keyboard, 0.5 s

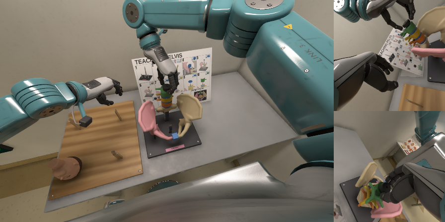R -2 313 333, 0 100 -1, 60 -1 -80, 35, tips 15 22 124, 24 72 125, 6 72 125. L -206 356 314, 2 95 32, -50 29 -82, 32, tips 15 -23 125, 23 -70 126, 7 -70 125. Base. Head -15 55. Camera 576, 0 82 57, 100 0 0

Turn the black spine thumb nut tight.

R> a1 f1 x10 thumb 0 5 0 index 0 -5 0 middle 0 -5 0 L> x1
